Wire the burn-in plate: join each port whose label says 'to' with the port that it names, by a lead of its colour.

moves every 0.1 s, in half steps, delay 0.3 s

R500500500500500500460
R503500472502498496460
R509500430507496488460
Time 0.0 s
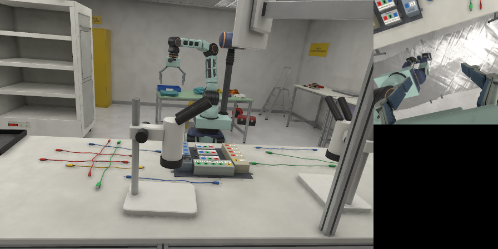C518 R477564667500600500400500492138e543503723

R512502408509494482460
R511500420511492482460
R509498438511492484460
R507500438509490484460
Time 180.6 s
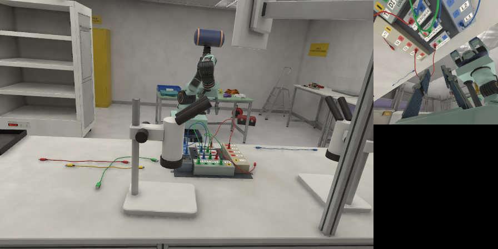C518 R541581577526585547408506539037e532521631

R503498484508506500500e439512469
Re467506486
hold
hold
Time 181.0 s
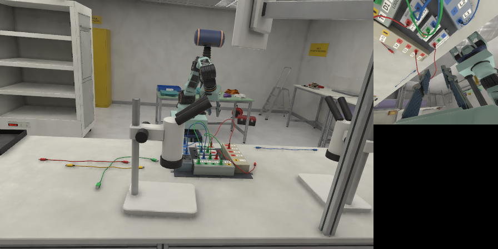C518 R542582573525581553410499543037e521525623

hold
B500501500
B500505500
R502500500 B500510500
B500516500
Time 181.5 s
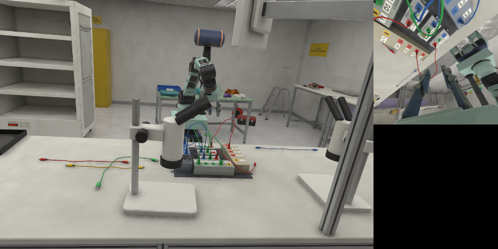C518 R542581572526581553410500544037e517526621

B500522500
B500527500
B500530500
B500532500
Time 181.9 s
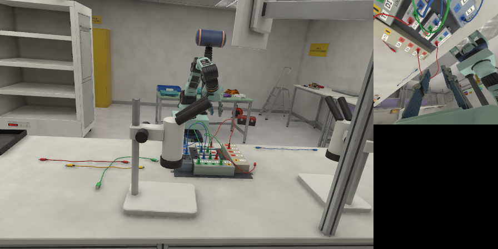C518 R546581572526581553410500544037e521526622

B500534500
B500536500
B499536500
B499535500
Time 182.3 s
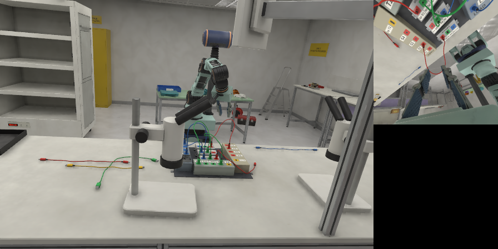C518 R559581573526581553410500544037e534526623

B500533500
B500530500
B500526500
B500521500
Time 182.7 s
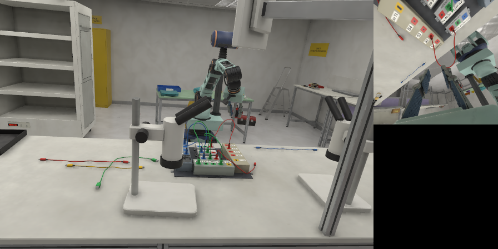C518 R575581575526581553410500544037e549526624

B500516500
B500511500
hold
B506503500
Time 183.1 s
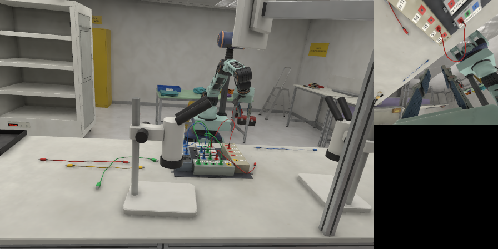C518 R585581576526581553410500544037e561526625

B519505501
B532510501
B538512500
B533510500
